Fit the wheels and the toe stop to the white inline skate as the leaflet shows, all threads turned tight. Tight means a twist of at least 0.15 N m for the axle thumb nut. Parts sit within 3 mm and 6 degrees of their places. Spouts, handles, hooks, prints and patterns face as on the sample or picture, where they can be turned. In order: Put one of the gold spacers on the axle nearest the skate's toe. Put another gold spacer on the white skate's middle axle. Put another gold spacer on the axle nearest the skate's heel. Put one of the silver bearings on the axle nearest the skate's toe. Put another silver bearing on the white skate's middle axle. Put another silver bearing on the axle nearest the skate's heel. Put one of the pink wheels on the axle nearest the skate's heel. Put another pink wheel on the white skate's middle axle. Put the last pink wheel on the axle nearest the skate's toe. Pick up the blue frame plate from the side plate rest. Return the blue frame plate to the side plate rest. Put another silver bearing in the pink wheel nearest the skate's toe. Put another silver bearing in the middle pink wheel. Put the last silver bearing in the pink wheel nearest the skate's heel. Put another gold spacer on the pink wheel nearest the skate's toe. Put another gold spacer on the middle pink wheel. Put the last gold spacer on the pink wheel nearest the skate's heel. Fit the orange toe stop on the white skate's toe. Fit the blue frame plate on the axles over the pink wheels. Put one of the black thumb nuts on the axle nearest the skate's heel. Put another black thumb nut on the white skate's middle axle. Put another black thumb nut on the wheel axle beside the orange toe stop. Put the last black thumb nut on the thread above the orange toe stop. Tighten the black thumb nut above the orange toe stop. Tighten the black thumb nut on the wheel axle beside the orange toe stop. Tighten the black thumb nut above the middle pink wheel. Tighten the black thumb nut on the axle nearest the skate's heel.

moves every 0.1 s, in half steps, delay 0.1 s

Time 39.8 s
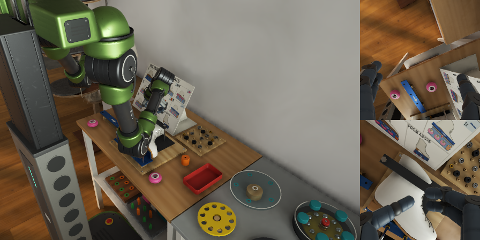C534 R472698555512596524599492486016t500483630i512516631m488516631e455680466 L391683658500600500598500518126t500575645i512426647m488426647e370665577

R659546539507480477500
R659554535502474477500
R660558529502464473500
R655556518502440466500
R647550509500418458500
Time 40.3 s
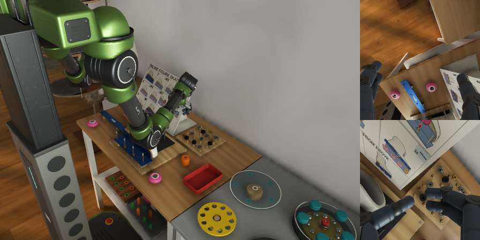C534 R505707564521592532597476504016t500483630i512516631m488516631e466675476 L391683658500600500598500518126t500575645i512426647m488426647e370665577

R627542499494402452500
R605532491484394449500
R580522485472390447500
R564514481461388449500
R550508478452388454500
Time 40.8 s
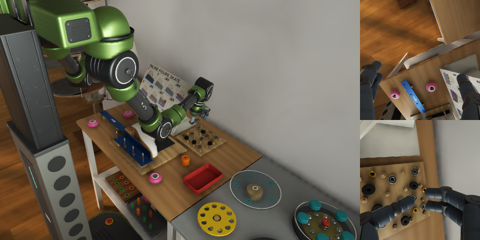C534 R532716564525587542558452566016t500483630i512516631m488516631e476668484 L391683658500600500598500518126t500575645i512426647m488426647e370665577

R542504476447386465500
R536502475446384475500
R531498474444380483500
R528498473449378490500
R527498471452376495500
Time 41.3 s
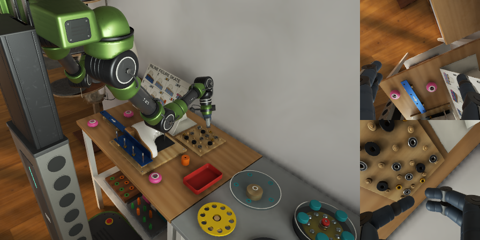C534 R539717560516594530489472595016t500483630i512516631m488516631e478664489 L391683658500600500598500518126t500575645i512426647m488426647e370665577

R526504470457376496500
R526514470463376497500
R524546471468386499500
R523580473474398500500
R515594479481428500500
